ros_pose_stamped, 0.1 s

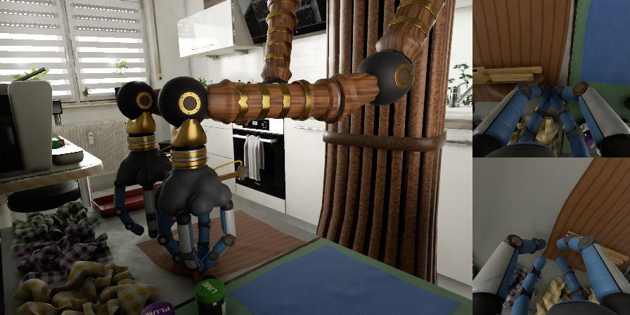R 665 -216 798, 0 1 -100, 49 87 0, 37, tips 0 -29 179, 29 0 179, 0 28 179, -29 0 179. L 699 -11 796, 0 0 -100, -58 81 0, 5, tips 0 13 175, 11 2 174, -2 -12 174, -9 1 173. Base. Camera 1019 409 1100, -70 -68 -22, -69 72 -5
right_pose: {position: {x: 0.6647, y: -0.2158, z: 0.7982}, orientation: {x: -0.253, y: -0.968, z: -0.003, w: 0.001}}
right_gripper: {position: 0.0374}
right_thumb: {thumb_x: 0.0000, thumb_y: -0.0287, thumb_z: 0.1792}
right_index: {index_x: 0.0287, index_y: 0.0002, index_z: 0.1788}
right_middle: {middle_x: -0.0003, middle_y: 0.0283, middle_z: 0.1788}
right_ring: {ring_x: -0.0289, ring_y: 0.0000, ring_z: 0.1791}
left_pose: {position: {x: 0.6987, y: -0.0112, z: 0.7956}, orientation: {x: -0.305, y: 0.952, z: 0.002, w: 0.000}}
left_gripper: {position: 0.0055}
left_thumb: {thumb_x: 0.0000, thumb_y: 0.0127, thumb_z: 0.1745}
left_index: {index_x: 0.0110, index_y: 0.0020, index_z: 0.1741}
left_middle: {middle_x: -0.0023, middle_y: -0.0124, middle_z: 0.1742}
left_ring: {ring_x: -0.0088, ring_y: 0.0008, ring_z: 0.1728}
base: {forward: 0.0000, left: 0.0000, turn_left: 0.000}

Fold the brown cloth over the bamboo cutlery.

right_pose: {position: {x: 0.6656, y: -0.2136, z: 0.7972}, orientation: {x: -0.185, y: -0.983, z: -0.002, w: 0.002}}
right_gripper: {position: 0.0356}
right_thumb: {thumb_x: 0.0000, thumb_y: -0.0285, thumb_z: 0.1799}
right_index: {index_x: 0.0279, index_y: 0.0003, index_z: 0.1786}
right_middle: {middle_x: -0.0003, middle_y: 0.0279, middle_z: 0.1787}
right_ring: {ring_x: -0.0278, ring_y: 0.0000, ring_z: 0.1791}
left_pose: {position: {x: 0.6987, y: -0.0113, z: 0.7956}, orientation: {x: -0.305, y: 0.952, z: 0.002, w: 0.000}}
left_gripper: {position: 0.0000}
left_thumb: {thumb_x: 0.0000, thumb_y: 0.0065, thumb_z: 0.1709}
left_index: {index_x: -0.0012, index_y: 0.0004, index_z: 0.1668}
left_middle: {middle_x: -0.0001, middle_y: 0.0001, middle_z: 0.1666}
left_ring: {ring_x: 0.0012, ring_y: -0.0003, ring_z: 0.1667}
